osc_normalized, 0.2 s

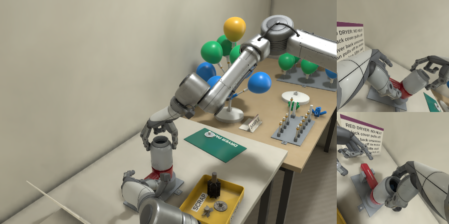R 689 59 171, 0 0 -100, 88 48 -1, 67, tips 12 10 134, 26 93 136, 7 92 136, -11 45 61. L 646 186 152, 32 -88 -34, -94 -34 0, 55, tips 11 -2 134, 16 -100 135, 6 -47 80, -11 -44 71. Base. Camera 157 702 735, 54 -70 -46, -80 -59 -4

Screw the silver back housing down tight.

[0.002, 0.006, -0.001, 0.001, 0.006, -0.640, 0.00, 0.000, 0.000, 0.000, 0.000, 0.000, 0.000, 0.000, 0.000, 0.000, 0.000, 0.010, -0.006, 0.000, 0.000, 0.000, 0.000, 0.000, 0.000, -0.06, 0.000, 0.000, 0.000, 0.000, 0.000, 0.000, 0.000, 0.000, 0.000, 0.000, 0.000, 0.000, 0.000, 0.000, 0.000]
